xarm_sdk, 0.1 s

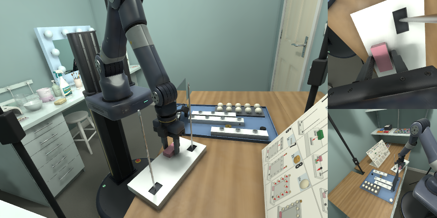R 468 -51 40, 0 0 -100, 100 9 0, 43. Base. Camera 843 -413 454, -66 62 -43, 72 68 -12
arm.set_servo_cartesian([468.2, -50.9, 40.0, 179.9, -0.1, 94.9])
arm.set_gripper_position(334)
base.move(0.0, 0.0, 0.0)

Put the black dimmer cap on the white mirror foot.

arm.set_servo_cartesian([468.3, -51.0, 49.3, 180.0, -0.1, 94.9])
base.move(0.1, 0.0, 0.0)
